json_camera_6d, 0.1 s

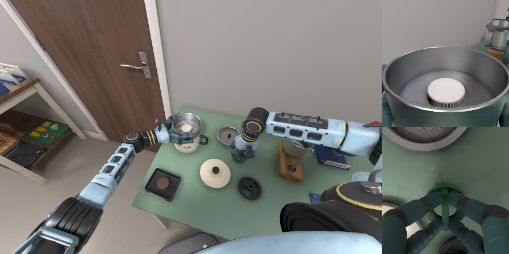R 217 122 662, 0 65 76, 100 5 -4, 2, tips 19 -9 130, 19 9 130, -19 9 131, -19 -9 130. L -28 1 676, 89 -28 35, 44 68 -59, 112, tips 19 72 127, 19 -69 129, -19 -69 129, -19 71 128. Base. Head -19 49. Camera 636, 0 -65 -76
{"right": {"position": [0.217, 0.122, 0.662], "rotation": [0.069, -0.758, 0.649, 0.998, 0.053, -0.044], "gripper": 0.002, "thumb": [0.019, -0.009, 0.130], "index": [0.019, 0.009, 0.130], "middle": [-0.019, 0.009, 0.131], "ring": [-0.019, -0.009, 0.130]}, "left": {"position": [-0.028, 0.001, 0.676], "rotation": [0.075, -0.682, -0.728, 0.440, 0.678, -0.589], "gripper": 0.112, "thumb": [0.019, 0.072, 0.127], "index": [0.019, -0.069, 0.129], "middle": [-0.019, -0.069, 0.129], "ring": [-0.019, 0.071, 0.128]}, "base": [0.000, 0.000, 0.000], "head": [-0.330, 0.859]}

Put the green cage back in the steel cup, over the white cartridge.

{"right": {"position": [0.191, 0.094, 0.645], "rotation": [-0.314, -0.720, 0.619, 0.950, -0.240, 0.202], "gripper": 0.000, "thumb": [0.019, 0.008, 0.121], "index": [0.019, -0.017, 0.115], "middle": [-0.019, -0.017, 0.114], "ring": [-0.019, 0.017, 0.115]}, "left": {"position": [-0.028, 0.001, 0.676], "rotation": [0.076, -0.681, -0.728, 0.440, 0.678, -0.589], "gripper": 0.110, "thumb": [0.019, 0.056, 0.133], "index": [0.019, -0.037, 0.136], "middle": [-0.019, -0.037, 0.136], "ring": [-0.019, 0.037, 0.136]}, "base": [0.000, 0.000, 0.000], "head": [-0.330, 0.859]}
